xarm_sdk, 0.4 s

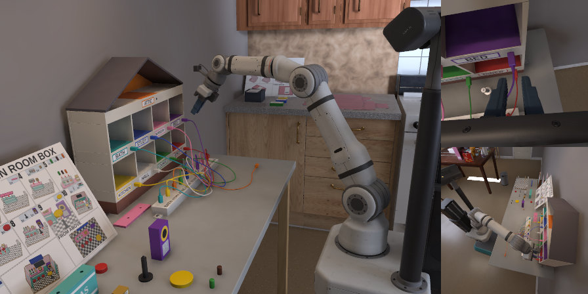R 743 -185 226, 57 2 -82, 3 -100 -1, 19. Base. Camera -14 1152 562, 42 -86 -31, -90 -43 -3
arm.set_servo_cartesian([743.5, -185.4, 225.8, -179.4, -35.1, 1.2])
arm.set_gripper_position(145)
base.move(0.0, 0.0, 0.0)

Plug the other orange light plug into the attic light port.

arm.set_servo_cartesian([653.2, -193.1, 231.1, -179.8, -35.0, -18.7])
